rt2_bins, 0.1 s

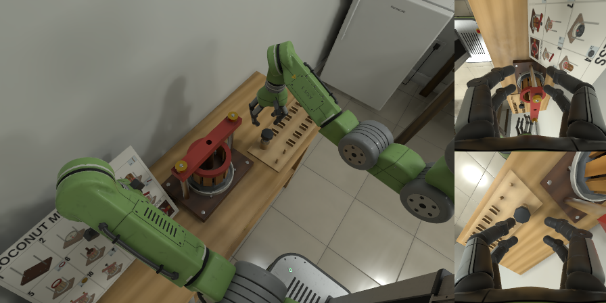R 538 -286 186, 1 0 -100, 70 71 1, 47, tips 19 -31 147, 18 31 146, -18 31 147, -18 -31 147. L 572 214 296, 10 -26 -96, 99 -2 11, 50, tips 19 33 146, 18 -33 146, -18 -34 146, -18 33 146. Base. Camera 293 300 928, 30 -45 -84, -78 -62 5

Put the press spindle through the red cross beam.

0 124 125 115 128 128 146 161 128 128 128 128 128 128 128 128 128 128 128 128 128 128 128 128 128 128 154 128 128 128 128 128 128 128 128 128 128 128 128 128 128 128
